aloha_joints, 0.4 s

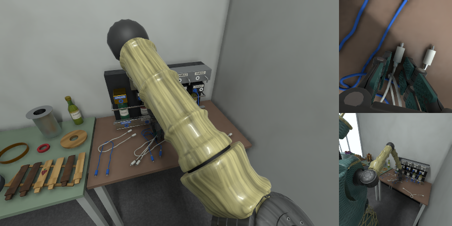R joints 118 6 -24 98 34 -25 45, 707 -497 20, 0 -8 -100, -100 4 0, 27. Torso joints 639. Base. Head -42 37. Camera 114 -59 762, 59 -54 -60, -67 -74 0
[2.061, 0.098, -0.415, 1.702, 0.596, -0.431, 0.781, 0.24, 0.639, 0.000, 0.000, 0.000, -0.734, 0.646]

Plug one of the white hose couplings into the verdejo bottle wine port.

[2.059, 0.099, -0.413, 1.700, 0.596, -0.431, 0.780, 0.10, 0.639, 0.000, 0.000, 0.000, -0.732, 0.646]
